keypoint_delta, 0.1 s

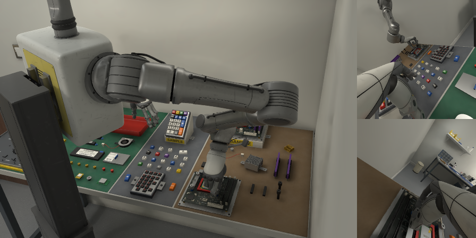R 78 845 905, -1 100 -1, -42 -2 -91, 2, tips 18 39 122, 19 64 122, 7 49 68, -11 47 60. L -214 748 1274, 0 100 0, -76 0 65, 104, tips 9 10 133, 25 -112 135, 7 -113 135, -11 -113 131. Base. Camera 880, -4 51 86, 100 7 0

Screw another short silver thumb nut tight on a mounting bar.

R496500500493499496516499501t501504498i500501501m500500501r500500500 L499500500 B500500500
